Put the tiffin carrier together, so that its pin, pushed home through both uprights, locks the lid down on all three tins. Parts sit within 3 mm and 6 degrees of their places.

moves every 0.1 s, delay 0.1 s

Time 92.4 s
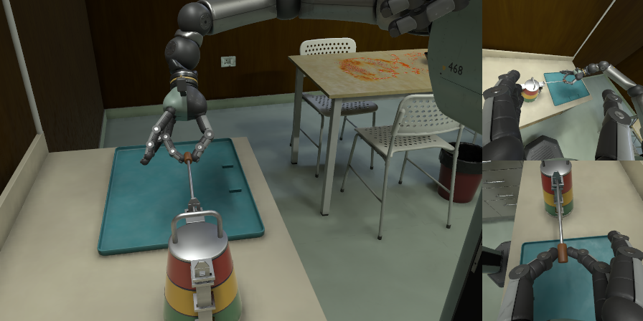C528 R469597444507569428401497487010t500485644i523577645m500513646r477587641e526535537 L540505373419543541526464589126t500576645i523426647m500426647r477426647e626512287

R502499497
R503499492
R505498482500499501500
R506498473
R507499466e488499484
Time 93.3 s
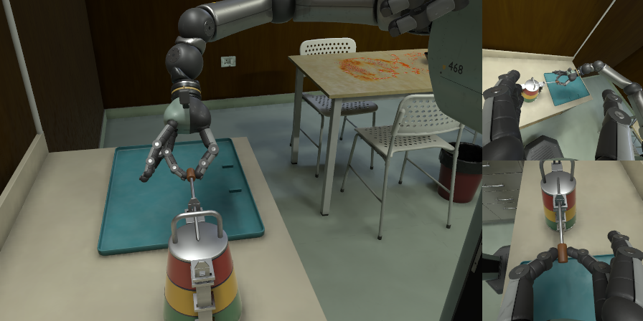C528 R472597424508569428401497486010t500485644i523577645m500513646r477587641e521536528 L540505373419543541526464589126t500576645i523426647m500426647r477426647e627512287

R506499478
R503498487
R502499494
R502499499
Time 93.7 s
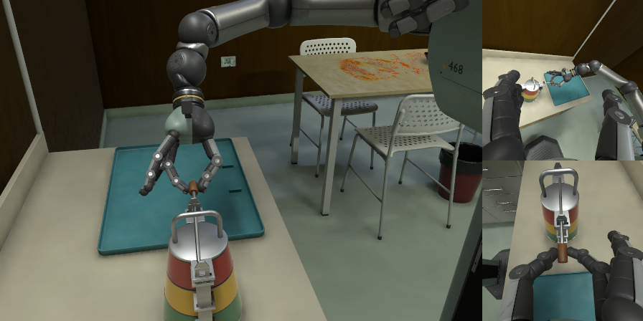C528 R474597414508569428401497486010t500485644i523577645m500513646r477587641e518537523 L540505373419543541526464589126t500576645i523426647m500426647r477426647e627512287

hold
hold
hold
R501499499
R501499498501499500500
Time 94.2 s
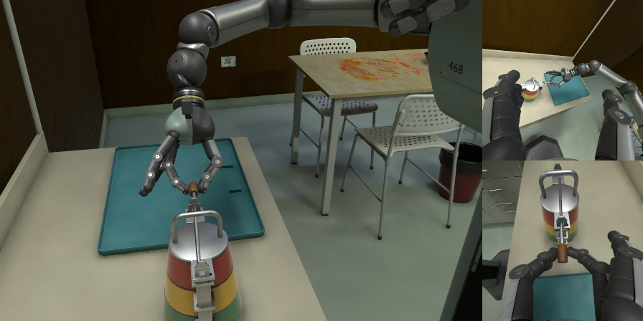C528 R474597414507569428401497486010t500485644i523577645m500513646r477587641e518537522 L540505373419543541526464589126t500576645i523426647m500426647r477426647e627512287

R501499495
R501499493501499500500
R502499492
R503499491
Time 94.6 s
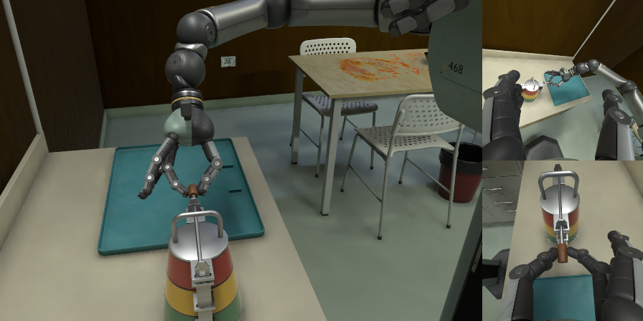C528 R474597412508570429401497485010t500485644i523577645m500513646r477587641e517537520 L540505373419543541526464589126t500576645i523426647m500426647r477426647e627512287

R503499490
R503499491
R503499492
R503499493
